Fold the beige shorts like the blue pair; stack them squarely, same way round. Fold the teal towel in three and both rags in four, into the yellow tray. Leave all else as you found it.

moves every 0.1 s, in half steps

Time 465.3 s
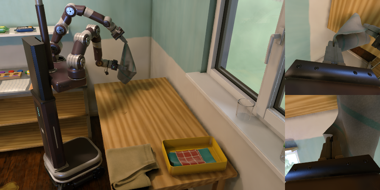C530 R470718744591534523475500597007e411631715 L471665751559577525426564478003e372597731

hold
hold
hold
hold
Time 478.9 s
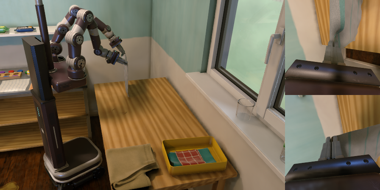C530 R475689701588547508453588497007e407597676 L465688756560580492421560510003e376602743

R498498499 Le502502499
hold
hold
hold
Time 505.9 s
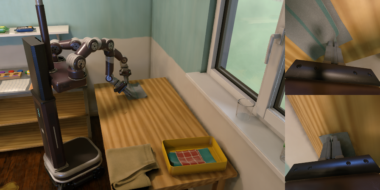C530 R481764709573568498432573501007e436655708 L470765765511599500414509550003e409666750

R493512498501496502500 L482506495499498511500
R493512498501496502500 L486508494499498513500
R493512498501496502500 L486508496501498510500
R496510499 L491506496500498508500
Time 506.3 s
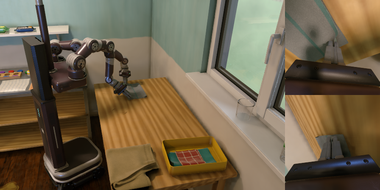C530 R480767708572569500431572499007e436657707 L467767764503600500413502549003e409670749

R498506499501498502500 L493504498
L496502499
hold
R498498501
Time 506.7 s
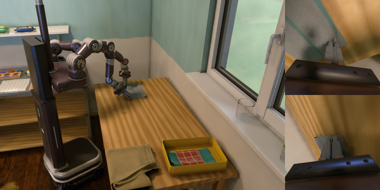C530 R480768708572570501430572499007e437658707 L466768763500600500412501548003e409672749

hold
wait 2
R498496499 L492496502500500500510
R496494499499500498506 L487496504501500502523
R496492499 L485496504
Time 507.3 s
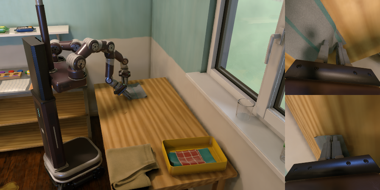C530 R480768708572569501431572499011e437658707 L465767764500600500412500548026e409671749

R496492499500502500508 L487496506500500500512
R496494499 L487494506
R498494499 L487496504
L490496503
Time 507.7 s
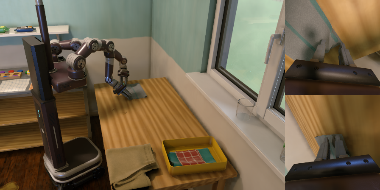C530 R479767708572570500430572499019e436657707 L463767765500600500412500548038e409668750

hold
R498498499
hold
hold
R494494500 L498494499
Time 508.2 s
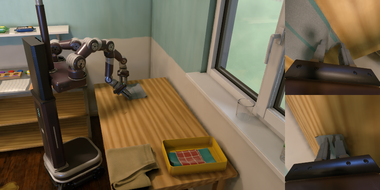C530 R479767708572570500430572499019e436657707 L462767765500600500412500548038e409667750

R489490499 L498490499500498500504
R483486499 L498484501
R481482499499500498504 L498480501502500499500
R477478500 L498474501
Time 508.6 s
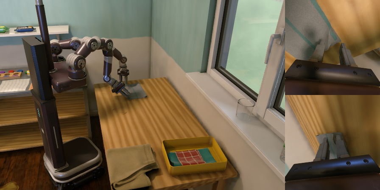C530 R476764708572569500431572499022e434654708 L462764766500600500412500547042e409664750

R475476501 L498470499
R477472498 L498468499
R479472498 L498468499501500498500
R479472498 L498466499501500496500
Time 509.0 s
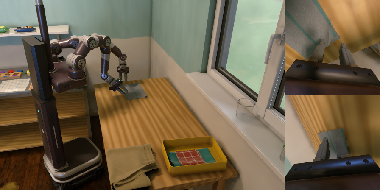C530 R472759708572569500431572499023e430649709 L462758765501600501412500547042e409658750

R481470499500500500505 L498464499
R481468499 L496464499501500498500
R483468499 L494464500501500498500
R485472498 L493466498499500498500
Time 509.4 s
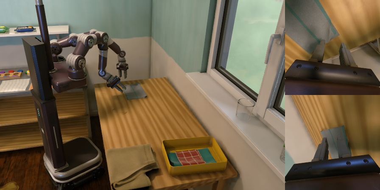C530 R467751708572569500431572499028e426642709 L462749765504600501412502548042e407650750

R489476499 L495470497499500498500
R492480500 L496476499501500498500
R494484500500500500506 L496482499
hold
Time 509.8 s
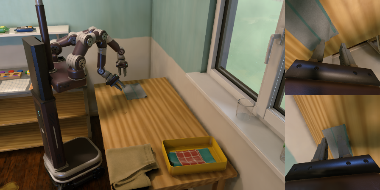C530 R466748708572569500431572499034e424638709 L461745765505600502412503548042e406644749

hold
R499498498500500500497
R498498499
hold
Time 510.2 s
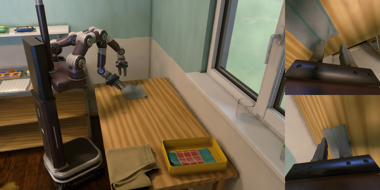C530 R466748708572570500430572499031e424638709 L461745765505600502412503548042e406644749

hold
hold
R499506511501498504500 L499498496499504498500
R500514523500494508504 L498498494499510498504
R500522535499488513500 L497500490500516500500
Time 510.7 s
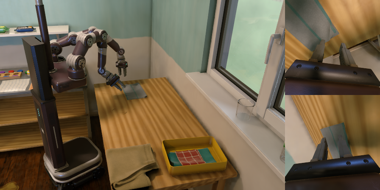C530 R466749710570572502428570498035e424638709 L461745765506600501414504551045e406644749

R499526546501484518500 L496500487500520500500
R498528552500482523500 L496500485500524500500
R500528558499478525500 L497502482499528498500
R500526560499474525500 L497502482499528498500
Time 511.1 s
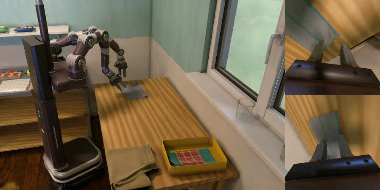C530 R466755720559580509421560489035e427639709 L461745762506600501423504563046e406643748

R500520558500474523505 L495502483502528499500
R499516556500472521500 L495500483502530499500
R500510552500472521500 L495500483501528498500
R500506546497470520500 L495500483499528498500
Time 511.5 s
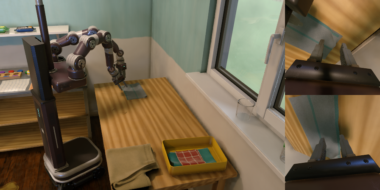C530 R467760733541589518416545469040e431640709 L460746758507600500440504580046e406642746

R502500543497468518500 L495502483500528500500
R505498538499470517500 L495502483502528499500
R505498534499470517500 L495500483501528498504
R505496526496470514505 L496500485501524498500
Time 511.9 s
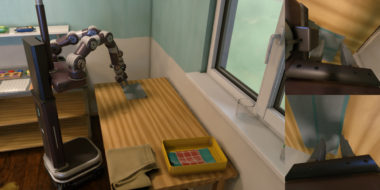C530 R467761741524594523421533449040e435641707 L460747754509600499459504591046e406641744

R506494515498480507500 L493500490500514500500
R507492510499492502497
L487504485
R487518483495502504500 L487516491501500504507
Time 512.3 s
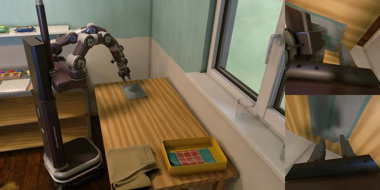C530 R473750751524591533429540442042e431640701 L465737760517598496462511592043e403636748

R481546468490506507503
R476564451
hold
R474568445482504509500
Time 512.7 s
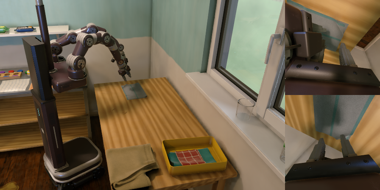C530 R473747754525590536429543444044e430640700 L466737761518598492461515591041e403637750

R498498499500500500500 L498498499500500500500
hold
hold
L505484505499500496500
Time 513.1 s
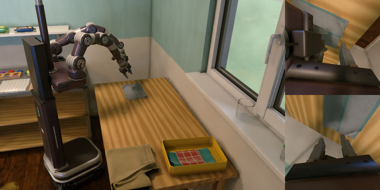C530 R477741759530585543433551446045e428640697 L468732763521597489459519589042e402636751

hold
hold
R501494502502500499500 L500494500500500500500
hold
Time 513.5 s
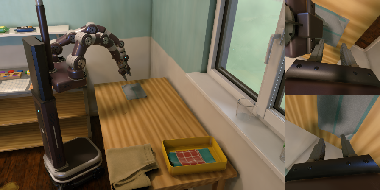C530 R476742758530585543432551446042e427642697 L469729765522597487458521588044e401636753

hold
hold
L496512493
hold
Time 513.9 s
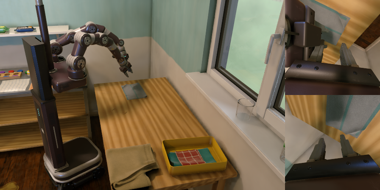C530 R477740760530584544433552447043e427641697 L470729766523596487457522588045e401635753

L493510491501502502503
L492508494501502502503
L491506498499500502503
L490506503
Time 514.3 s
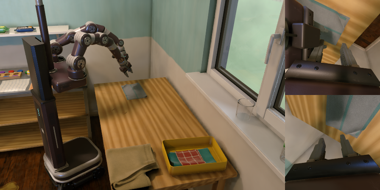C530 R478739760530584545433552447044e427641697 L469729766523596487457522588048e401635753

L488502508501502502497
L483498513501502502500
L482494518
L483492519
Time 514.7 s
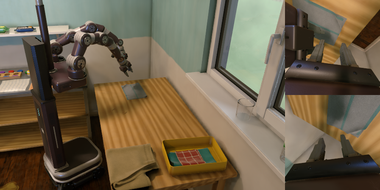C530 R478738761531584545434553447045e427640697 L467729769522597487458522588045e400634755

L483492521
L483492521
L485492519
L485492519
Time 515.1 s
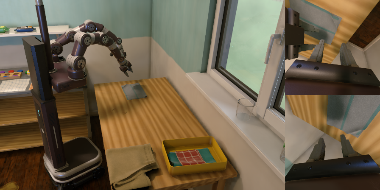C530 R478739760531584545434552447045e427640697 L463727773522597487458522588045e398632758

L485492519
L485492519
L486492516
L489494512
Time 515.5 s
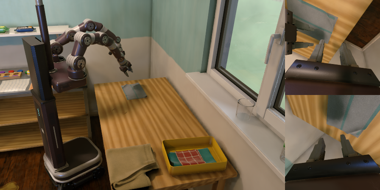C530 R478739760531584545433552447045e427640697 L460726778522597487458522588045e396631760

L494496508
L497496505
hold
hold
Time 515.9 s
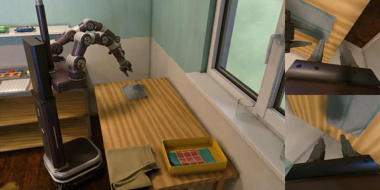C530 R478739760531584545433552447045e427640697 L460726779522597487458522588045e395631761

R500500494496496501500 L495498497
R502502487494492502505 L493498498500502500505
R505504480491488505500 L493500496502504499500
R506508476488484508503 L491502492502506501500
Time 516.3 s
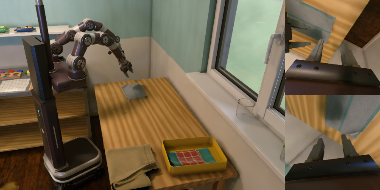C530 R478739758527587542436549441050e429640697 L459726779522597487459521589050e395630760

R506510471484480509500 L488506489502508501500
R506512469482478509500 L485508485502508501500
R503512468482478511500 L487508483502508499500
R503510468482478511503 L486510481502508499500
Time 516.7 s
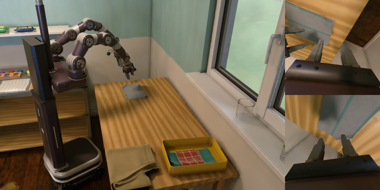C530 R480742752514593534443536426048e434641696 L457728776521597487464520591050e395629759

R503510468482478509500 L484512480504512501500
R501512468484478509500 L483514478505516503500
R500510469484480509500 L482518472505518503500
R500510469484480509500 L480522466506520500500
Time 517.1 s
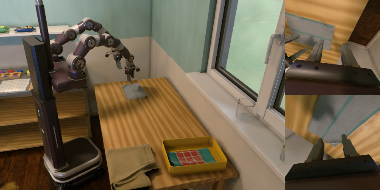C530 R481745744502597523454521414051e439643696 L454731771518598488475516595050e395628757

R501510473484480509500 L481524462507522502500
R499510475484480509500 L482524459507522502500
R498506480486482508500 L490524459507522502500
R498504486487486506500 L495524462507520502500
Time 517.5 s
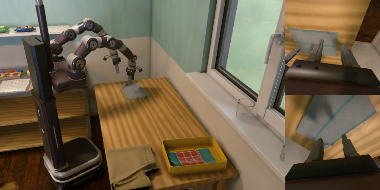C530 R481747739493599510466508406051e442647697 L450737763516598491491511599050e397629752

R498502492493490504500 L502522464506520500500
R496502495497494503500 L505520465504520501500
R497500497498496501500 L507520465504520501500
R499500496498498501500 L508520462507520502500
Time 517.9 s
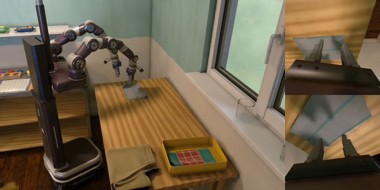C530 R481748737491599506472503404051e443649698 L452742755513599493506506600050e400632747

R499500496496498501500 L510520462506518500500
Re507500509 L512520463506518500500e507512488
R498498499498498501500 L512518468504518501500
R498498499498496501500 L511514472504514501500
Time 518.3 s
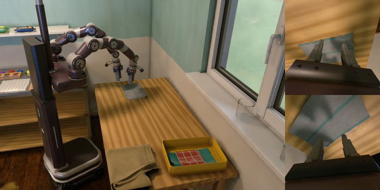C530 R481748737490599504473501404051e444649699 L455747747512599496520502598050e404636742

L508510477504510501500
L506504484502508499500
L502502491
L499500498
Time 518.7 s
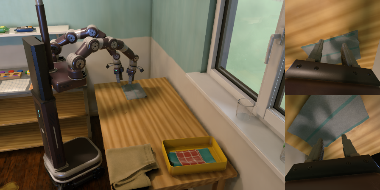C530 R481749737489599503474500403051e444649699 L456749743511599497526500597050e405638739

L498498501500500500500
L498498501
hold
B500494505
B500484514
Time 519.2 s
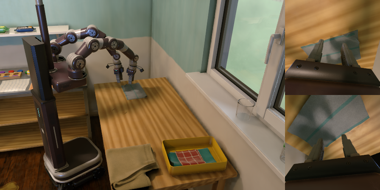C530 R481749737489599503475500403051e444649699 L456749744511599497525500597050e405638738

B500473524
B500463534
B500453542
B501446548
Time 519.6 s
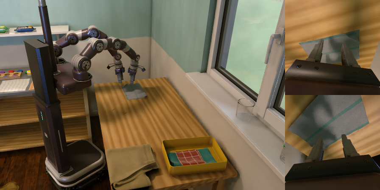C530 R484749738489599502482500402051e452649696 L459749742511599498517500599050e409638732

B501441553
B501437558
B502434560
B502435559
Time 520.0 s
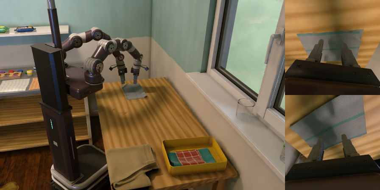C530 R491749739489599500501500400051e465649693 L465749739511599500498500600050e417638720

B502437557
B501439554
B501446549
B501454542
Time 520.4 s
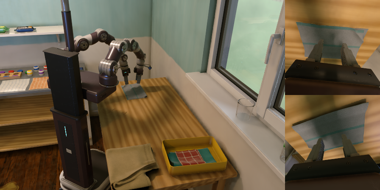C530 R497749741489599498518500402051e479649692 L471749737511599502482500598050e427638711

B500462534
B500472525
B500484515
hold
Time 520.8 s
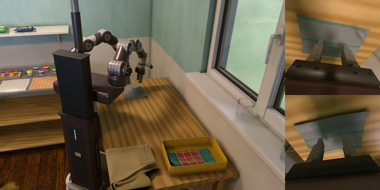C530 R499749743489599497525500403051e485649692 L474749737511599503474500597050e432638707

hold
hold
hold
hold
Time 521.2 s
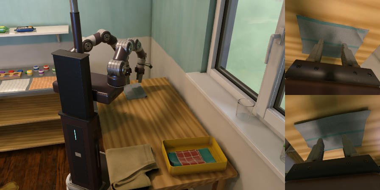C530 R498749743489599497526500403051e485649692 L473749737511599503474500597050e432638707

R499504498 L499504498
R496510499 L496510499
R492518500 L494518500
R492524502500498500500 L496524499500498500500
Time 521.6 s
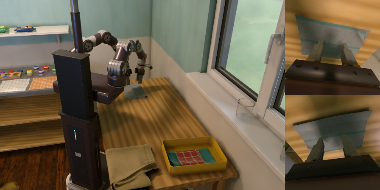C530 R498751743489599497526500403051e485651693 L473751737511599503474500597050e432640708

R494530502 L496530499
R496534499 L496534499
R496536499502498499500 L495536497502498499500
R496536501 L498536499
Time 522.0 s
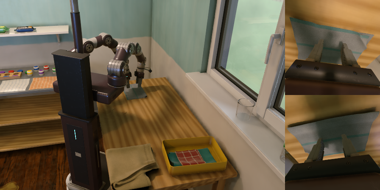C530 R497759744489599497527500404051e485657694 L473759737510599503473500596050e433646709

R498536499 L498538499
R498536499500500500500 L498536499
R499532498 L498532499
R500528500 L498528499
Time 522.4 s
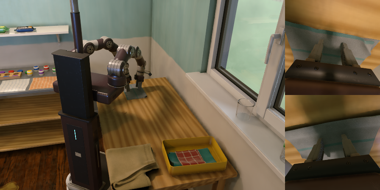C530 R497767744489599497527500404051e485665695 L473767737510599503473500596050e435653710

R499520498 L498520499
R498512499 L499512498
R498506499 L498506499
hold
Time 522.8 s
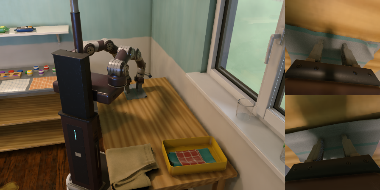C530 R497771744489599497527500404051e485668695 L473771737511599504473500596050e435656710

hold
hold
L499498498
R498500499 L499502498
R498504499 L499504498
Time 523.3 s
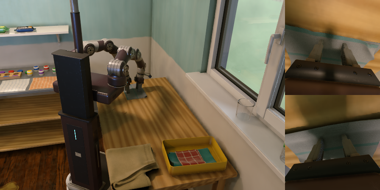C530 R497771744489599497527500404051e485668695 L473771737511599504472500596050e435656710

R498504499
R498504499 L498504499
R498504499
R498504499
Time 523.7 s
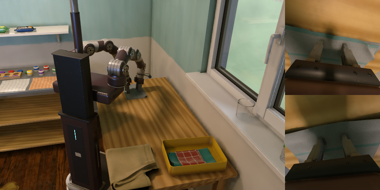C530 R497772744489599497527500404051e485669695 L473771737511599504472500596050e435657710

hold
R498504499500500500490 L500504500500500500490
R498504499500500500490 L500504500500500500490
R498504499501500502490
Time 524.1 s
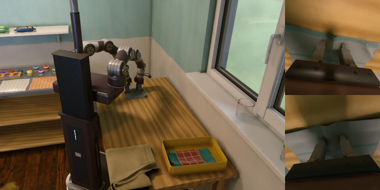C530 R497772744490599497527500404041e485670695 L473771737511599503472500596040e435657710

R499504498501500502503 L498504499500500500504
R499504498500500500495 L498504499500500500496
R499504496500500500490
hold
